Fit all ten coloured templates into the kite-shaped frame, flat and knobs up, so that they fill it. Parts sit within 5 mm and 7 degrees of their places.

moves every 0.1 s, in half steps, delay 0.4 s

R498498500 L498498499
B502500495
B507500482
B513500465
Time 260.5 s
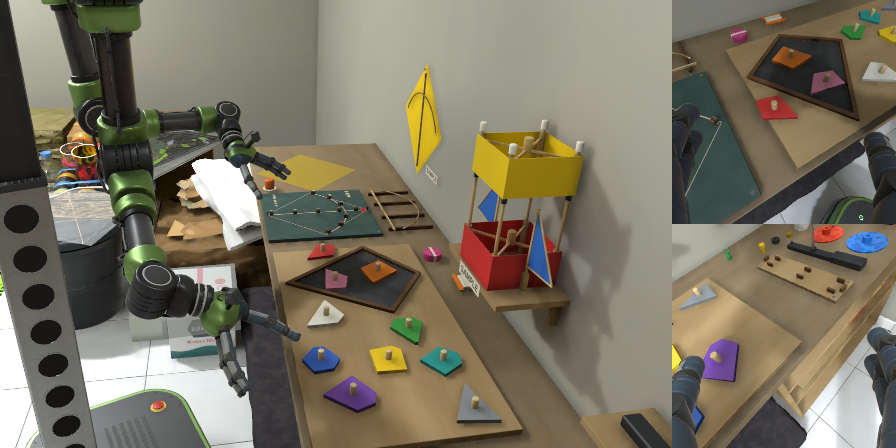C526 R474669465573556460446510416126t500425646i512574647m488574647e394609547 L459658638574561471461505408126t500575645i512426647m488426647e350611629

L502502501 B519499450
B523498440
R504502499 B525498435
B525499435
B523499441
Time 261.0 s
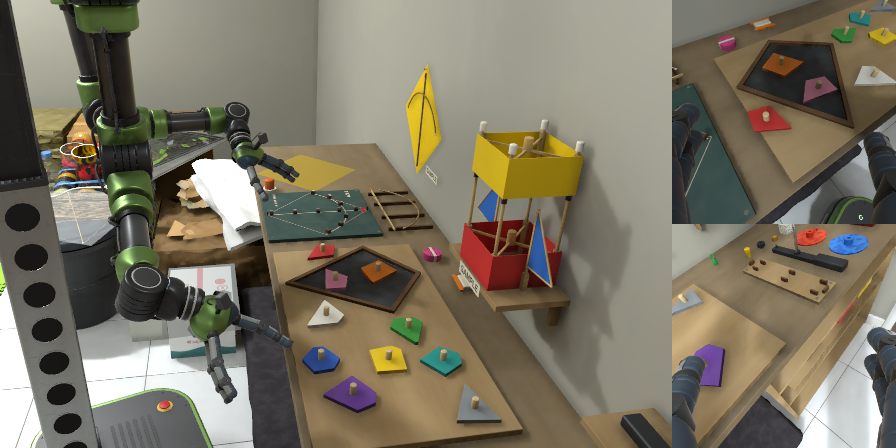C526 R467669457569555453438511422126t500425646i512574647m488574647e396609546 L469658629571560464452505412126t500575645i512426647m488426647e360611632

B519499451
B513499465
B506500481
hold
hold
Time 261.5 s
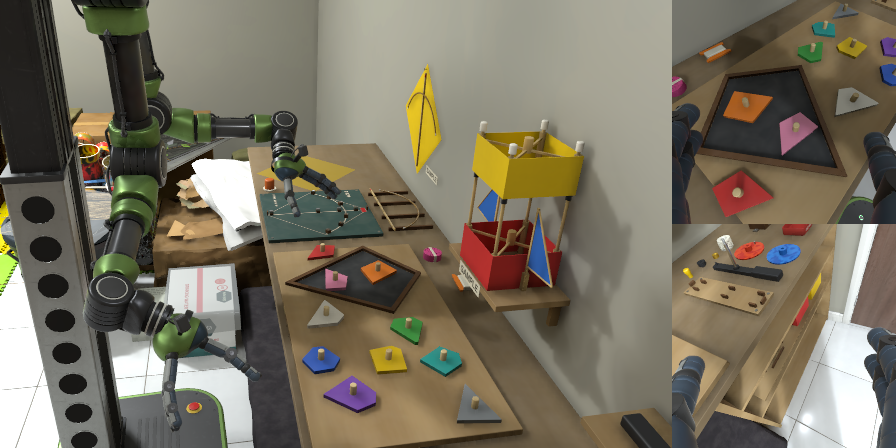C526 R451669439556556439422510438126t500425646i512574647m488574647e402609542 L493659607561561449433505426126t500575645i512426647m488426647e386611634

hold
hold
hold
hold
hold
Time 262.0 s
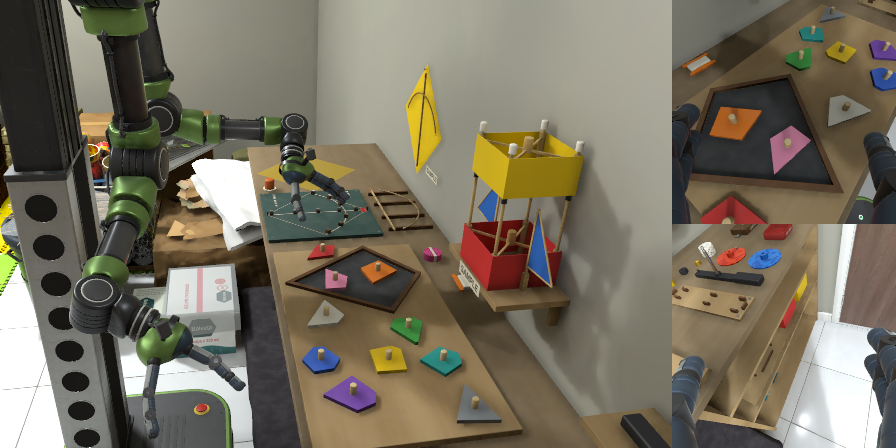C526 R447669437554556437420511441126t500425646i512574647m488574647e402609542 L495658603560561447431505428126t500575645i512426647m488426647e389611634

hold
hold
R496490501t500505500i500495500m500495500 L501496506
R498480500t500512500i500488500m500488500 L512490516500496498500
R500460500 L534476537500492494500
